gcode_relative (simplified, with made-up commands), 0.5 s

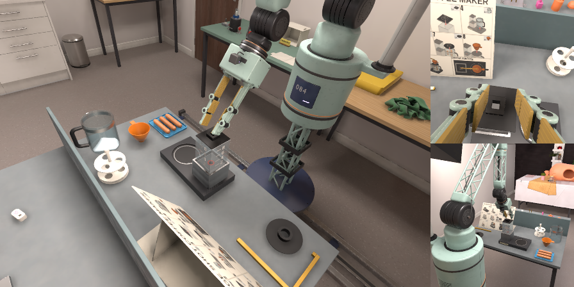R 690 -15 291, 57 0 -82, -1 -100 0, 48. Camera 1118 428 767, -53 -52 -68, -75 66 7

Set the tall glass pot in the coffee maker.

G91 G1 X43.8 Y-113.9 Z-6.9 A0.1 B-0.7 C1.6 S105.4
